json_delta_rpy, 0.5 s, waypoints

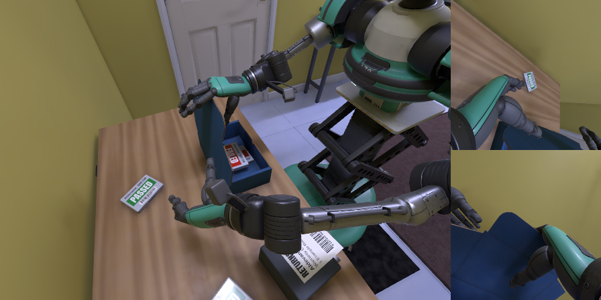R 640 7 212, 65 0 -76, 76 1 65, 96, tips 15 -12 123, 21 106 124, 4 107 125, -12 107 121, -28 106 101. L 717 152 175, 2 -98 -22, -82 -14 55, 96, tips 15 12 123, 21 -106 124, 4 -106 125, -13 -107 122, -28 -104 102. Base. Camera 721 427 552, -20 -65 -73, -93 35 -6

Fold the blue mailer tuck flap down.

{"right": {"position": {"x": -20.3, "y": 0.8, "z": -20.5}, "rotation": {"roll": 0.5, "pitch": -6.5, "yaw": 0.0}, "thumb": {"thumb_x": -0.1, "thumb_y": -0.1, "thumb_z": 0.0}, "index": {"index_x": 0.0, "index_y": -0.4, "index_z": -0.2}, "middle": {"middle_x": 0.2, "middle_y": -0.6, "middle_z": -0.5}, "ring": {"ring_x": 0.0, "ring_y": 0.4, "ring_z": 0.2}, "little": {"little_x": -0.1, "little_y": -2.7, "little_z": 1.6}}, "left": {"position": {"x": 1.2, "y": 0.0, "z": -1.1}, "rotation": {"roll": 0.0, "pitch": 0.1, "yaw": 0.0}}, "base": {"forward": -0.1, "left": 0.0, "turn_left": 0.0}}
